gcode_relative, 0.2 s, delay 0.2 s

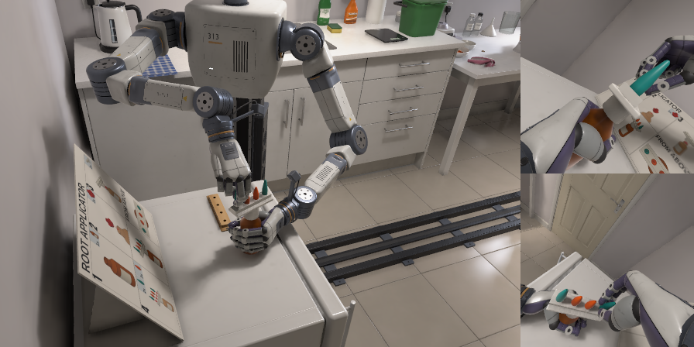R 591 136 1037, 2 1 -100, 82 58 2, 4, tips 15 35 124, 24 53 125, 6 56 126, -10 43 56, -22 42 51. L 575 118 921, 28 -96 -6, -96 -28 -5, 0, tips 16 -35 121, 20 -54 122, 5 -45 120, -12 -49 119, -28 -62 108. Base. Camera 1333 311 1638, -81 -14 -57, -19 98 3

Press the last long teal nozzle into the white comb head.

T1 G91 G1 X0.4 Y0.1 Z-4.0 A0.0 B0.0 C0.0 S0.0
T1 M100 (thumb) 0.0 1.4 -0.9
